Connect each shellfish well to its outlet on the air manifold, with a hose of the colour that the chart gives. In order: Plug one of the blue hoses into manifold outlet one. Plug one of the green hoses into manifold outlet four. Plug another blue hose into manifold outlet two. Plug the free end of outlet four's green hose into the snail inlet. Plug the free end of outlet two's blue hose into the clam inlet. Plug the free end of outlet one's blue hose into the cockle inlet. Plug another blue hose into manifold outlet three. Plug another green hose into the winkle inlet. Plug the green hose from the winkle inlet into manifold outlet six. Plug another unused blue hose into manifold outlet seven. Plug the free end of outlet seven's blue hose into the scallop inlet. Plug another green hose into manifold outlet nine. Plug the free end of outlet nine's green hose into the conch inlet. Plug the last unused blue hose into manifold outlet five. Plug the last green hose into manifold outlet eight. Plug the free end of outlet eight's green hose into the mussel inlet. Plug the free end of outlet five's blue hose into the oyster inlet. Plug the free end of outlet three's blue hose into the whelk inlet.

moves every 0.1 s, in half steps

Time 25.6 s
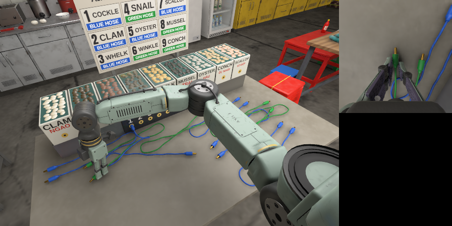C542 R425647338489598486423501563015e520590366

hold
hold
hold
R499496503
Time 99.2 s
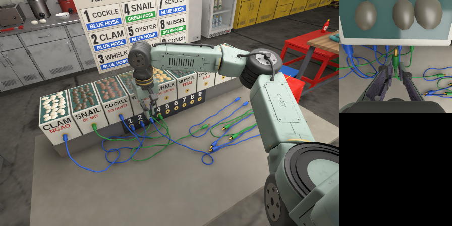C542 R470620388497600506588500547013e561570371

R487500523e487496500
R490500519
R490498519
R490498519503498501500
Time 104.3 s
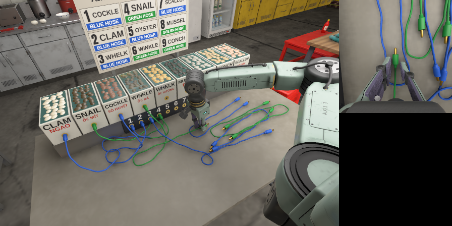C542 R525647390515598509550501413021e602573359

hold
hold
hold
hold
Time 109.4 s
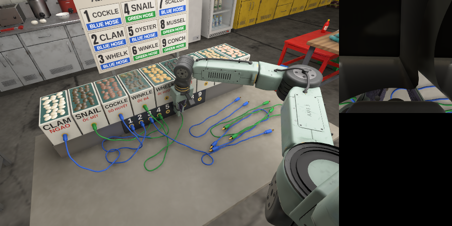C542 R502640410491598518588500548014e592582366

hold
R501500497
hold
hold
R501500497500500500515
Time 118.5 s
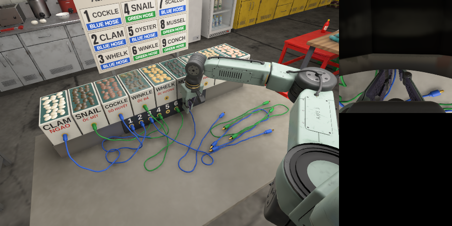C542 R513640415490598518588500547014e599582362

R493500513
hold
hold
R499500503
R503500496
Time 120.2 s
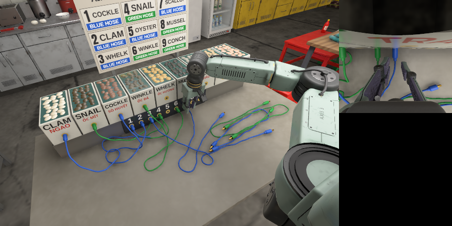C542 R515636412491598520589499545029e601581361

R562454458498540501500e547462464
R582464470496566500500e546462459
R594484486496588500500e541470462
R597494496496598500500e534476466
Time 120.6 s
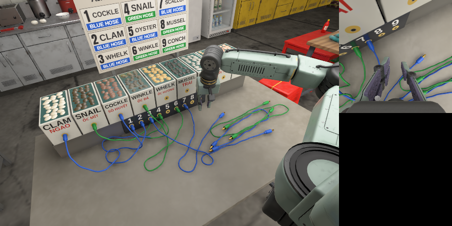C542 R533630407501598520600500495029e611574352

R595500499496598500500e529478469
R584508501496588500500
R572518500496574500500
R543528500498546501500
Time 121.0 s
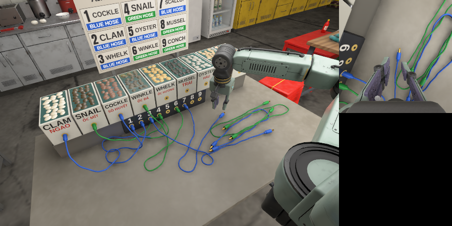C542 R549632407510598514580500440029e617572347

R522532499500524500500
R506522499
hold
hold
hold
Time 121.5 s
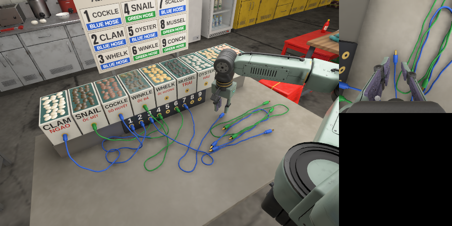C542 R551636406511598514576500435029e618574346

R497516499500502500500
R496534497500506500500e497508506
R496542497499506498500
R496536497500504500500
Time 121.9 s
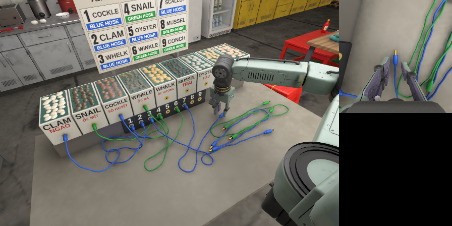C542 R550643406512598513574499433029e617575347

R498534496
R501528497
R500516500
hold
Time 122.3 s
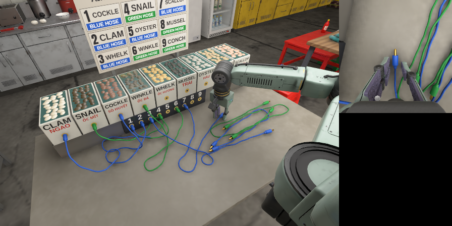C542 R550647406512598513574500432029e618578348

R500504500500500500471
hold
hold
hold
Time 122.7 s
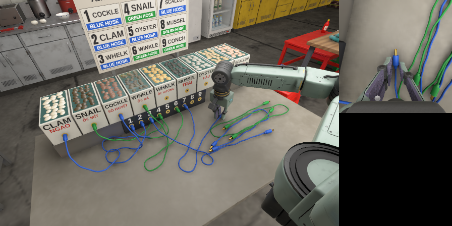C542 R550647406511598513574500432015e618578348

hold
hold
hold
hold
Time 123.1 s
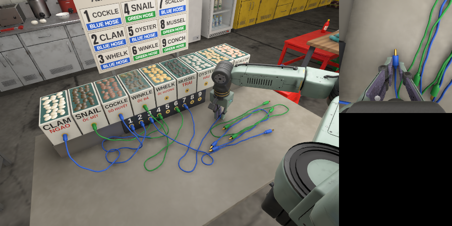C542 R550647406511598513574501432014e618578348

R500500500
R500488500
R500472500
R500456500e498474496
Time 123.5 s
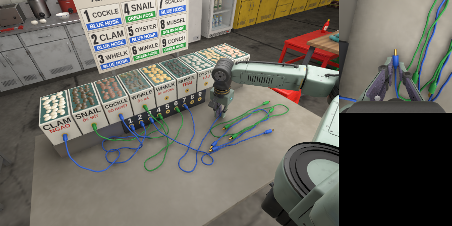C542 R550643406512598513574500432014e618577348

R500450500e495468496
R500456500
R500468500
R500484500
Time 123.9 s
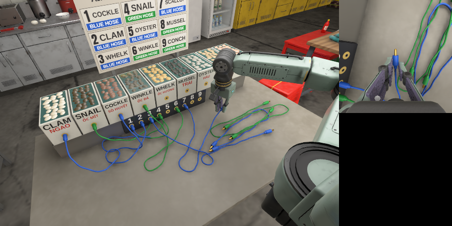C542 R550635406512598513574500433014e617572347

hold
hold
R504482503500498500500
R511464508500492500500
R532454522500476500500
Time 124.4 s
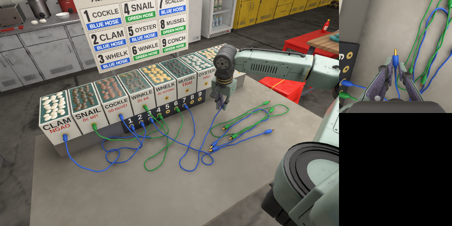C542 R551631407511598513575500434014e618571346

R555456536499458498500e523492474
R579464551501444497500e531502468
R590472559502436499500e532512467
R596476562503430501500e531520470
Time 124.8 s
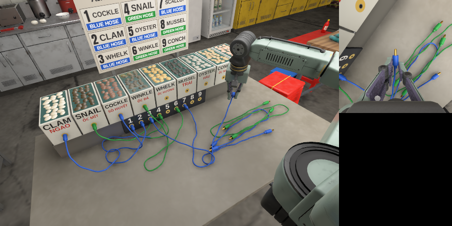C542 R566623416506598517594500467014e623571340

R596478562502428499500e523522479
R594478561504428498500e513520491
R588480560504432498500e504520500
R575484560504440498500e493514513
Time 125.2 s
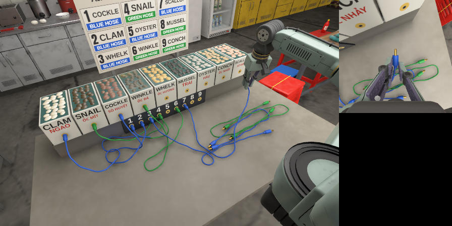C542 R585619429496598519599500517014e626576338

R558490562502448499500e480510526
R530500565502462499500e465506541
R511508567502474499500
R493512556
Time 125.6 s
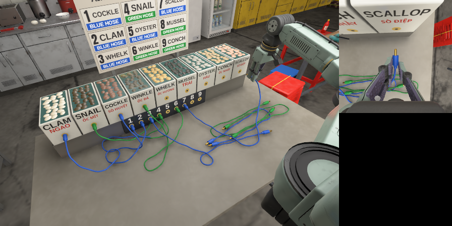C542 R594618443490598517589501545014e619578346

R484512538
R486506521
R493502508502500499500
hold
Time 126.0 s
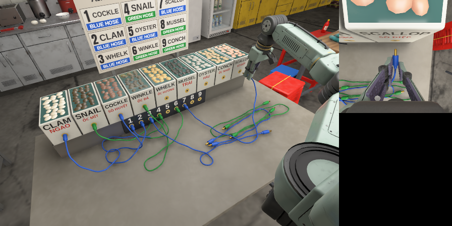C542 R592620448491598518589500546014e615579351

hold
R492500511503498501500
R486500521
R485500526
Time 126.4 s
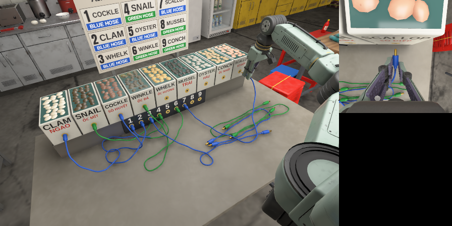C542 R590620450490598519588500547014e614579352

R487500523
R490500519503500501500
R490500519
R488498520
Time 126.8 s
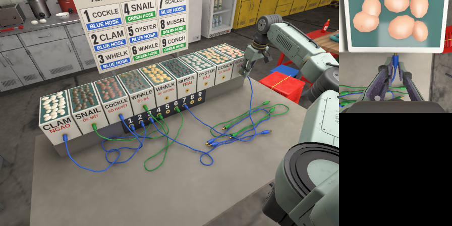C542 R588620454490598519588500547014e609579355

R488498520
R491500516
hold
R495500507
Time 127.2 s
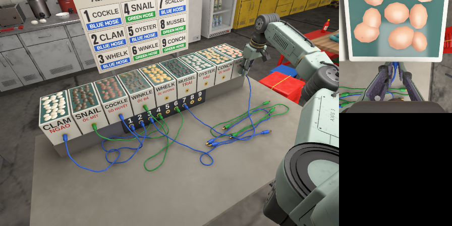C542 R587620456490598518588500547014e606579357

hold
hold
R498500501
R500500496e514494492
hold
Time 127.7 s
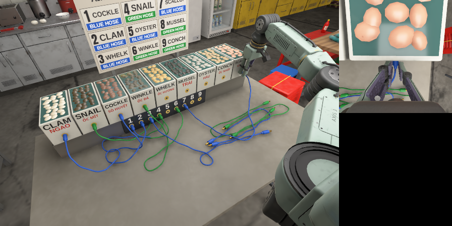C542 R587620456490597520589500546014e608579356

R500500496
hold
hold
R500500496498498501515
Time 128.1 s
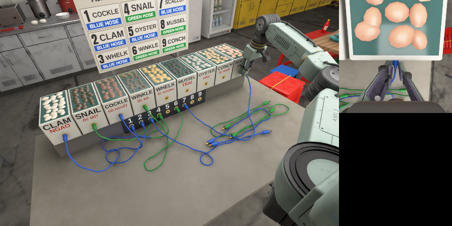C542 R587620456490597520589500546014e608579356

hold
hold
R502500499499500498500
hold
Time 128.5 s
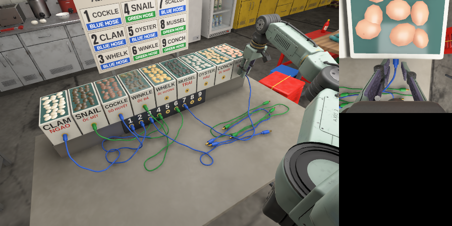C542 R587620455490598520588500547029e608579356

hold
R501498497
R507486487
R515474474500504500500
R529468453500522500500
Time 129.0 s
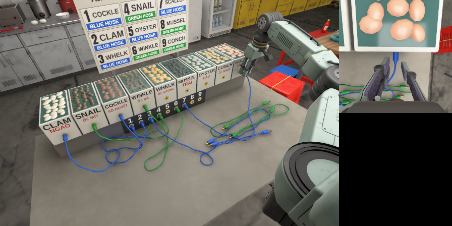C542 R589617452491598520589499546029e611577354

R538474439498546501500
R544498438498570501500e557482440
R541524444496588502500e545488449
R539540450496598502500e534496462
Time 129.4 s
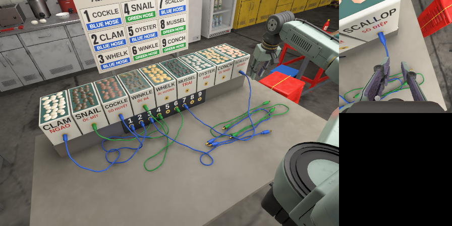C542 R598616440500598521600500501029e622574342

R536544453496600502500e525504471
R537544455496598502500e519502476
R536546456496596502500e515504481
R531548461496584502500e513508486
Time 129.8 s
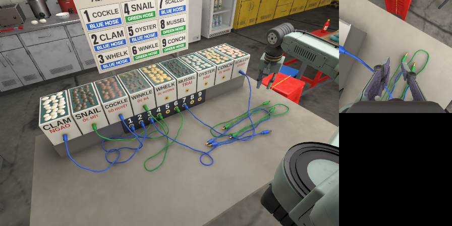C542 R605625431512598515577500436029e627575336

R526550468497572504500e512516489
R516548480499546503500e510520493
R507540492498520501500e505516497
R501524497500506500500
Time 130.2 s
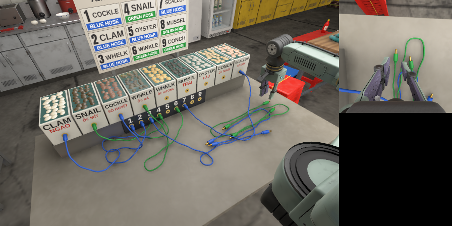C542 R609635426515598509549500413029e629578335

hold
R500500500500500500500
hold
R500502500500500500493
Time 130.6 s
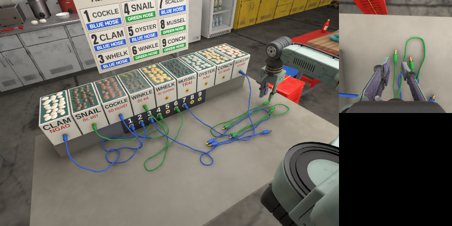C542 R609636426515598509549501413029e629579335

R497516499500502500500
R496532497498506501500
R495540498497506499500
R497536499499504498500
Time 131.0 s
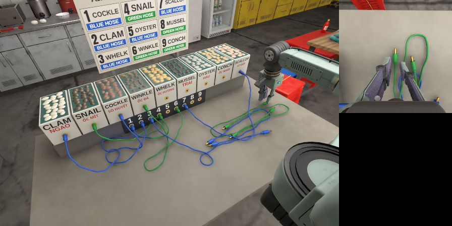C542 R608642426515599508546500411022e629582336

R497532499500502500500
R500528500
R500516500
R500506500
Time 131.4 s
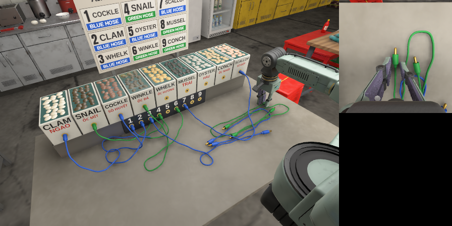C542 R608647426515599507545500411022e629585336

R500504500500500500478
hold
hold
hold
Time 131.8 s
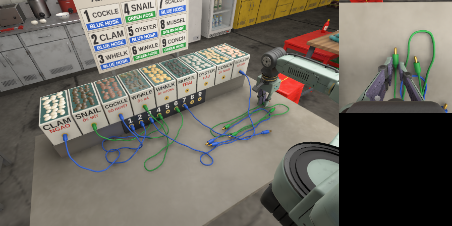C542 R608647426515599508545500411015e629585336

hold
hold
R501500497
R502488499
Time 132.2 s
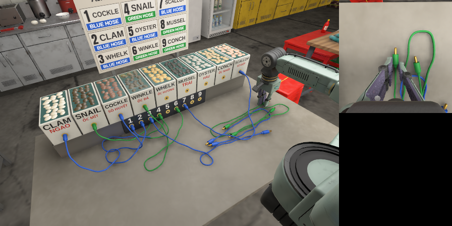C542 R608647426515599508545500411014e629585336

R500472500e496480502
R500456500e497472499
R500448500e497470499
R500454500
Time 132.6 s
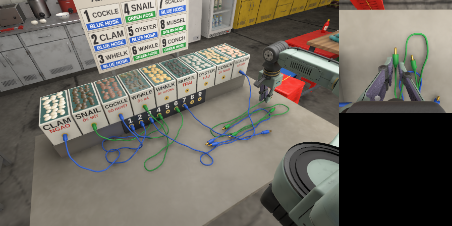C542 R608639426515598508545500411014e629580336

R500468500
R500484500
hold
hold
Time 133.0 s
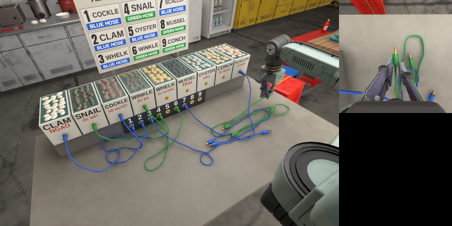C542 R608635426515599507545500411014e628578336

R501480502
R500458500
R497432499500498500500
R489418497500492500500e490456498
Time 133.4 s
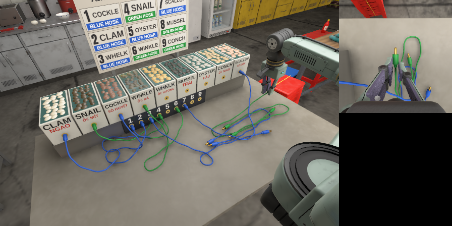C542 R608627426515599508546500411014e628575336

R460424492500470500500e491458496
R427446487501444497500e495472496
R404484481501426497500e501496497
R394520479500420500500e505516502
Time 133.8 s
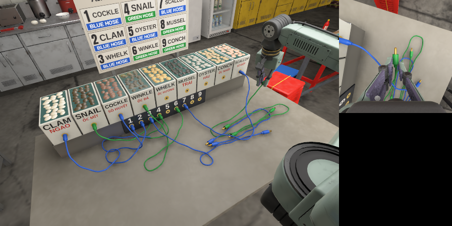C542 R595616423513598514574499432014e627569335

R394538479500420500500e506528506
R391542479501418502500e501532511
R391540479501418502500e499534514
R394542479501418502500e492536523
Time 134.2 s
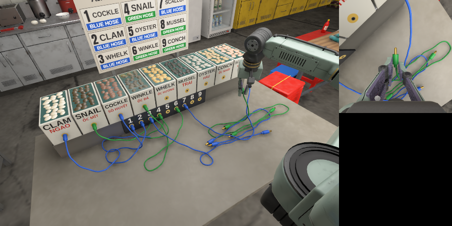C542 R573624418504598519599499484014e627575337

R398540482501424502500e487534527
R408538485501434502500e484530529
R416536490501446502500
R423534500501458502500
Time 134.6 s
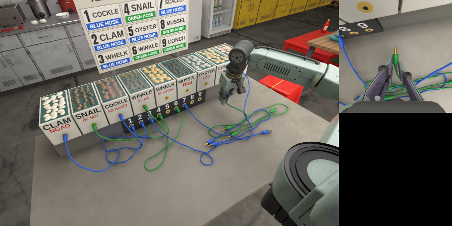C542 R553632415494598519594500533014e623581343

R430536508500472500500
R435536514500482500500
R449530516
R466520516e477504521
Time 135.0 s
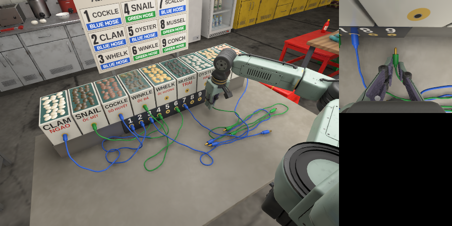C542 R539639417491598518588500547014e616586351

R482512509
hold
hold
hold
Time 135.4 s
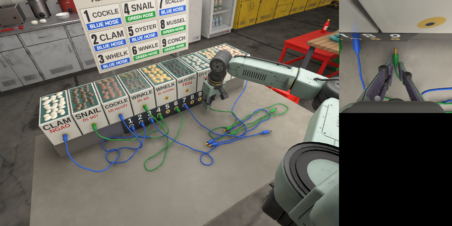C542 R537640419491598518589500546014e614586352

hold
hold
hold
hold
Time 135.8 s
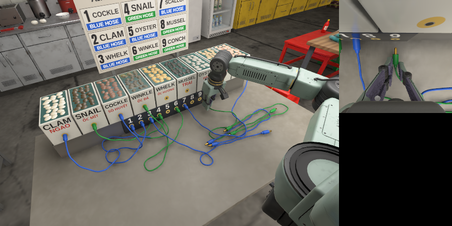C542 R537640419491598518589500546014e614586352

hold
hold
hold
hold
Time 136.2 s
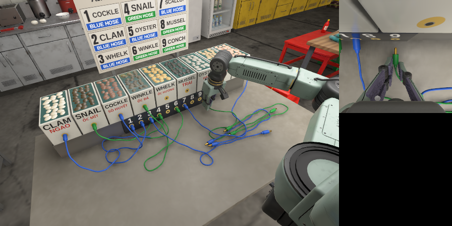C542 R537640419491598518589500546014e614586352

hold
R494498510
R487498523503500501500
R486498525
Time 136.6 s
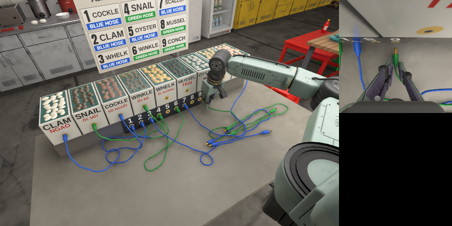C542 R536640421490598519589500546014e613586354

R487500523
R488500520
R490500519
R490498519
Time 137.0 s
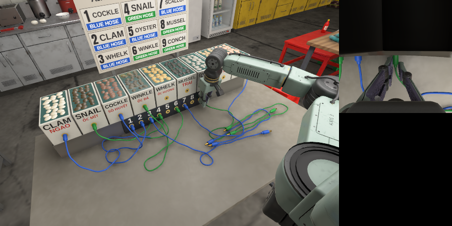C542 R534640425491598519589500546014e609586356

R492498518
R492500515
hold
hold
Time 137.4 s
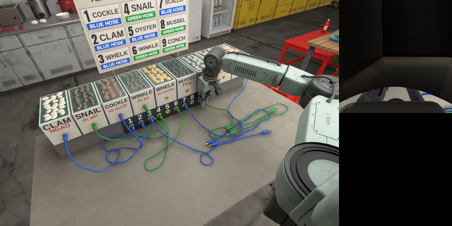C542 R533640426491598518589500546014e607587357

R499500503
R501500497
R503500496
hold
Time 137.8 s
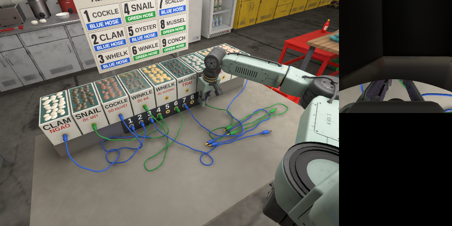C542 R533640426490598520589500546014e608587357

hold
hold
hold
hold
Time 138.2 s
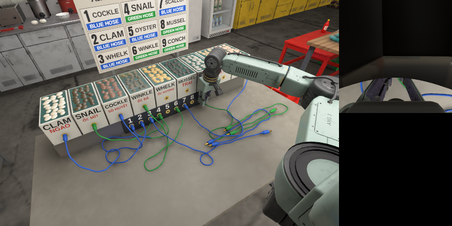C542 R533640426490598520589500546014e608587357

hold
hold
hold
R501500497500498500515
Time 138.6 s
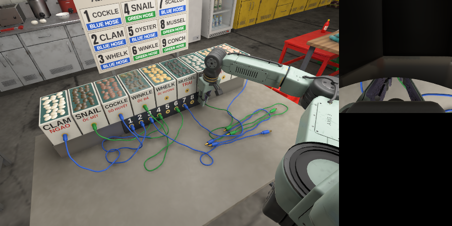C542 R533640426490598520589500546014e609587357

hold
hold
hold
hold
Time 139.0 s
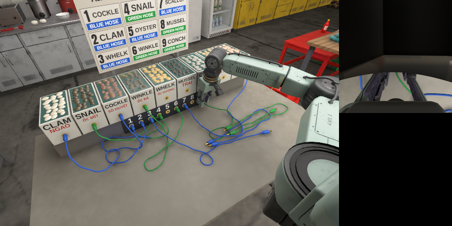C542 R533640426490598520588500547029e609587357

hold
R502498499
R506488490e508486494
R513476477500502500500e518478483
R530464463498508501500
